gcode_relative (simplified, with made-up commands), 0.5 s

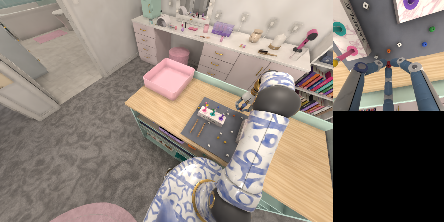R 632 10 111, 1 -1 -100, 72 69 0, 11, tips 0 -13 146, 12 7 146, -11 6 146. Base. Camera -1 190 715, 47 31 -83, 55 -83 0

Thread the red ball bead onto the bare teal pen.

G91 G1 X-54.2 Y70.6 Z64.1 A0.1 B-0.2 C8.2 S0.0
